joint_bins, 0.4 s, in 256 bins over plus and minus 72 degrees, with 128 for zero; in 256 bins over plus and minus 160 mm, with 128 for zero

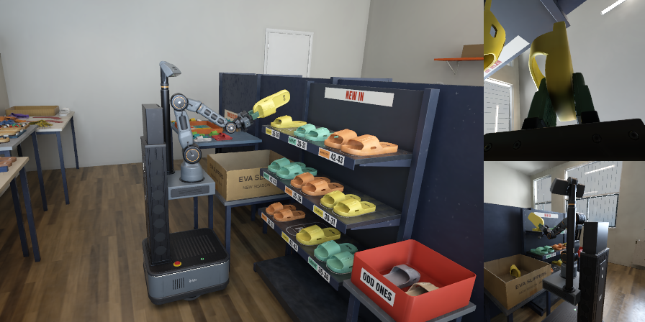R joints 8 -19 142 -5 -60 29, 459 -41 1129, 89 -5 45, -14 92 37, 23. Torso joints 327. Base. Camera -360 -1817 1375, 37 89 -27, 93 -37 3

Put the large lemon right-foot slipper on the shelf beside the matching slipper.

159 127 128 119 115 111 2 128 128 128 128
